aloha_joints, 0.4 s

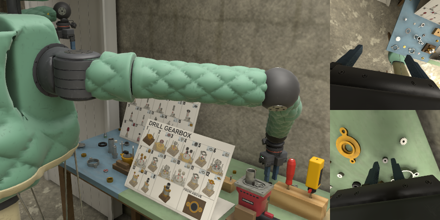R joints 89 61 -124 81 95 -55 -40, 768 -609 36, 0 0 -100, 85 -53 0, 31. L joints 99 78 -84 117 -82 102 -141, 625 475 480, 0 0 -100, -3 -100 0, 110. Torso joints 745. Base. Camera -545 -954 762, 78 53 -32, 57 -82 1
[1.734, 1.355, -1.474, 2.042, -1.425, 1.777, -2.467, 1.00, 1.553, 1.072, -2.162, 1.415, 1.664, -0.962, -0.692, 0.28, 0.745, 0.000, 0.000, 0.000]

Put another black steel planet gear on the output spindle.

[1.734, 1.355, -1.473, 2.043, -1.424, 1.777, -2.467, 1.00, 1.515, 1.056, -2.153, 1.389, 1.665, -0.936, -0.698, 0.28, 0.745, 0.000, 0.000, 0.000]
